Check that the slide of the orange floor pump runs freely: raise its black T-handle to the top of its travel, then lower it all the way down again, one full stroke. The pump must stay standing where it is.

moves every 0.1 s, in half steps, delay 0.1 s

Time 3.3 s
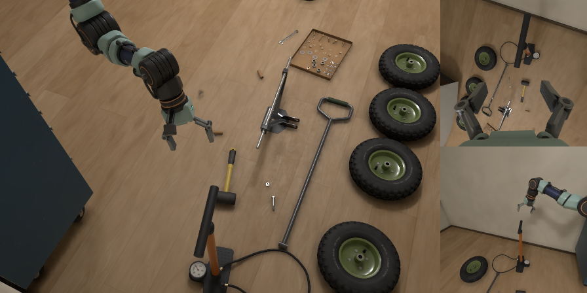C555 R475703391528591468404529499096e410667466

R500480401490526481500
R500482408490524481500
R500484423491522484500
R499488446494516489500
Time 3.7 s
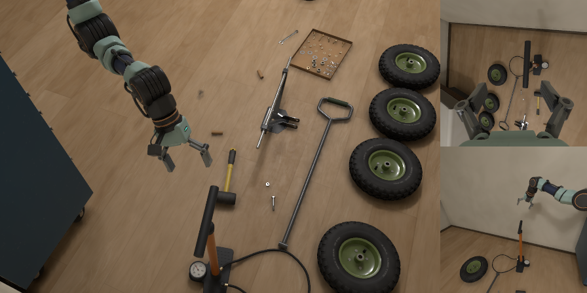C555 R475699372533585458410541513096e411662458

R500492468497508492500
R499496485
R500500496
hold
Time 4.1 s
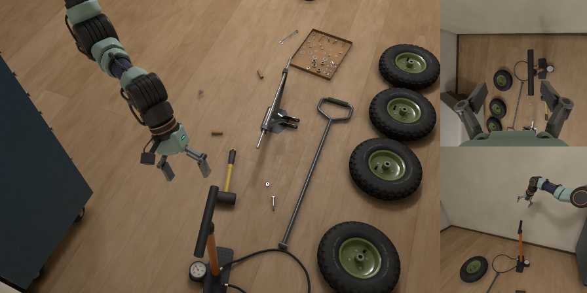C555 R475698368534583456412545516096e412661455

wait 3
R502500501
R501500503
hold
hold
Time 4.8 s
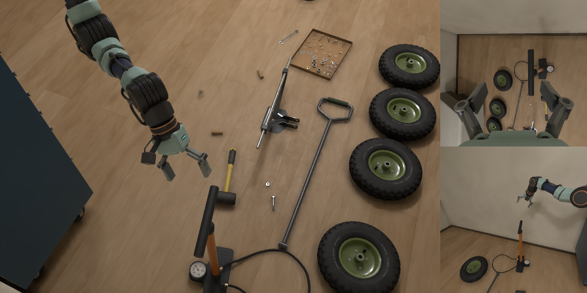C555 R475698368534583456412545516096e412661456

hold
R500502500
R500508500e500506500
R500518500e500518500
R500528500e500530500
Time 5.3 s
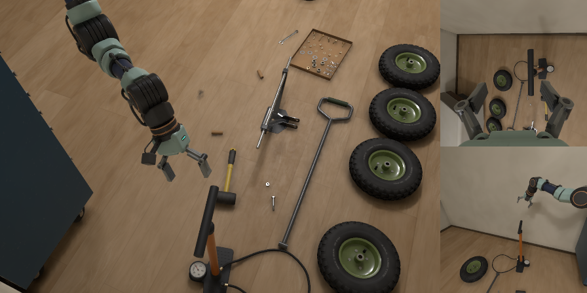C555 R475701368534583456412544516096e412663456

R500538500e500538500
R500550500e499544502
R500552500e499544502
R500548500e499544502
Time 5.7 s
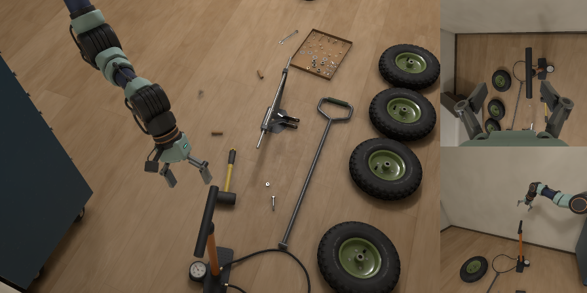C555 R475710368534583456412544516096e412671456

R501540498e500542500
R500540500e500542500
R500542500e499542502
R500544500e499542502
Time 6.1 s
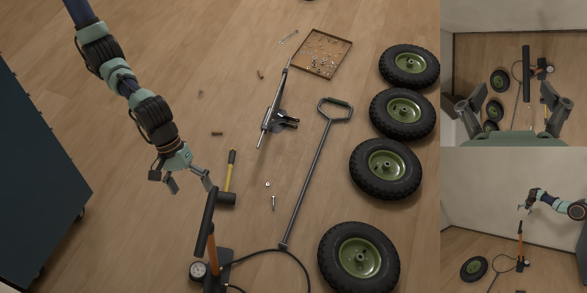C555 R475719368534583456412544516096e412680456

R500540500e500542500
R500540500e500542500
R500542500e500544500
R500542500e500544500
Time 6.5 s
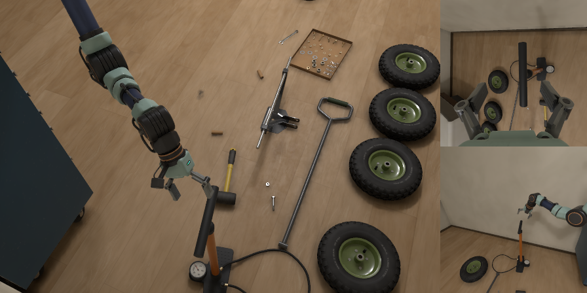C555 R475728368534583456412544516096e412689456

R500544500e500544500
R500544500e500544500
R500540500e500542500
R500536500e500542500
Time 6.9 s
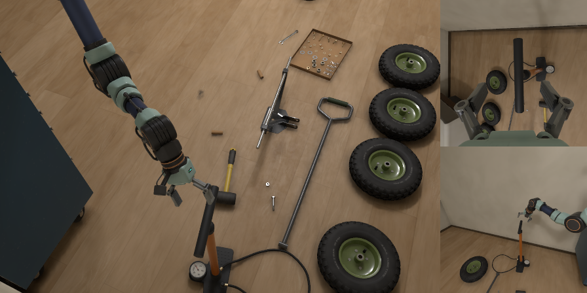C555 R475737368534583456412544516096e412699456

R500526500e501538498
hold
hold
hold
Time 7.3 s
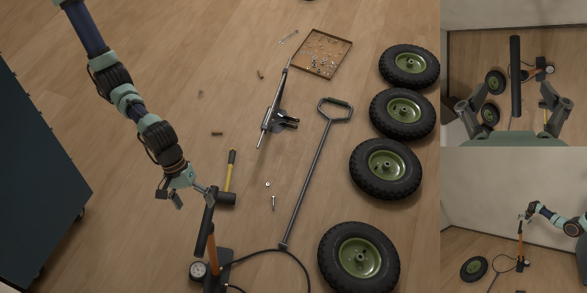C555 R475740368534583456412545516096e412704456

R500504500
hold
hold
R502512494500502500500
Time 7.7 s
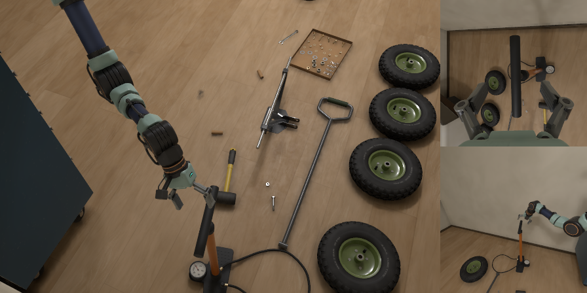C555 R475741368534583456412545516096e412703456

R507526488500502500486
R515544478
R521560469500500500468
R519562467
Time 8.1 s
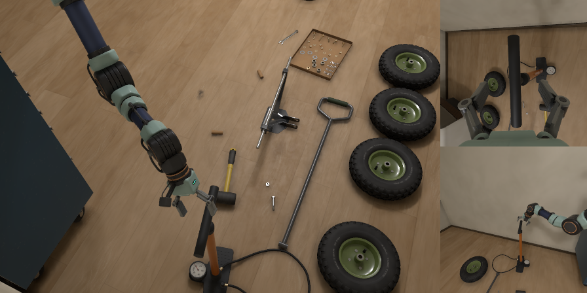C555 R478750364533583456412544517079e414700452

R518558470498500499473
R513542477
R510526487
R505514493
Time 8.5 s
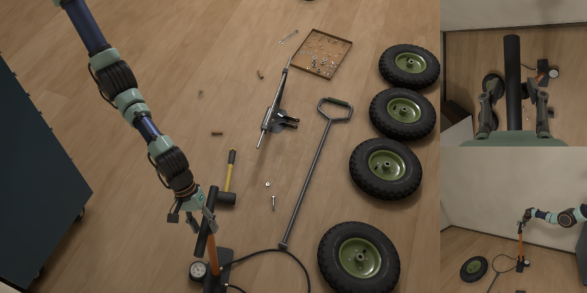C555 R481759359534583455412545516052e419693446

hold
hold
R500500500500500500460
R500500500500500500460
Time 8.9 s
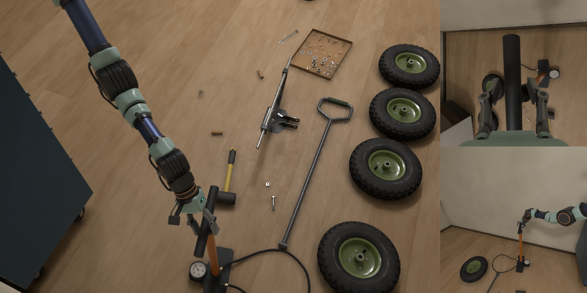C555 R481760359534583455412545516052e419692445

R500500500500500500460
R500500500500500500460
R500500500500500500468
hold
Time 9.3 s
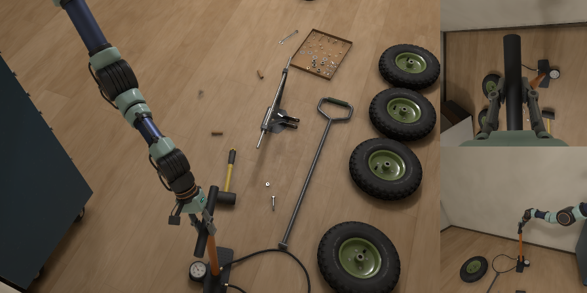C555 R481759359534583455412545516027e419692445

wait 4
R498502499
R496502499
hold
hold
R497486501
R497466501
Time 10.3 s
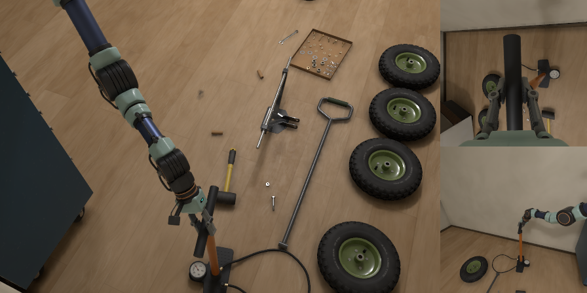C555 R481759359534583455412545516027e419693446

R499428497
R501392496500500500500
R501378496
R503378499
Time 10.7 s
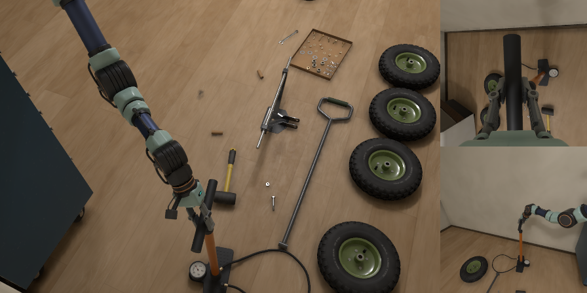C555 R481743359533584456412544517027e417695447

R503382499
R501380496
R501382496
R501380496
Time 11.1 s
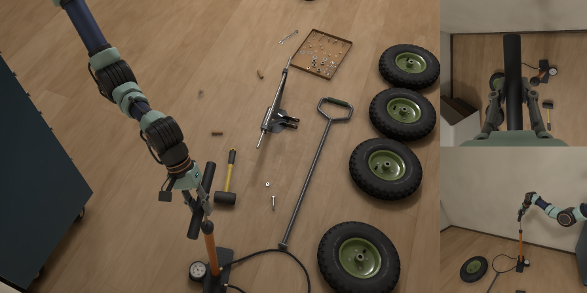C555 R481716359533584456412544517027e419691444

R503382497
R503380497
R503378497
R501380496
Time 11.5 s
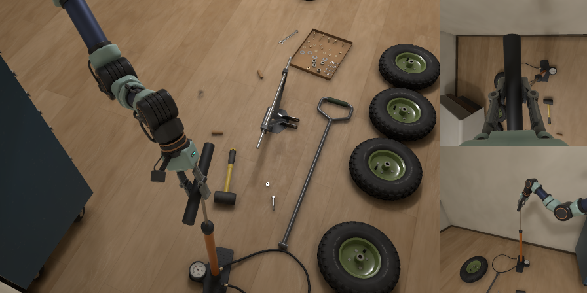C555 R481696359533584456412544517027e423682439

R501380498
R501380498
R501382498
R501388498
